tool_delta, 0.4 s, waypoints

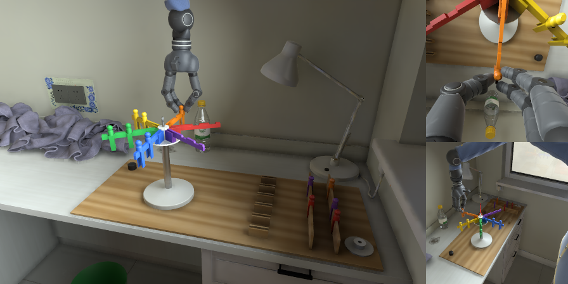R -105 298 954, -4 100 -4, -97 -3 24, 5, tips 0 -15 177, 15 16 179, -15 10 177. Base. Camera 558, -1 41 91, 100 1 0

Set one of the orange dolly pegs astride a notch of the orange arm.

R500500500500500500513t500492500i500506500m500509500 B500500499
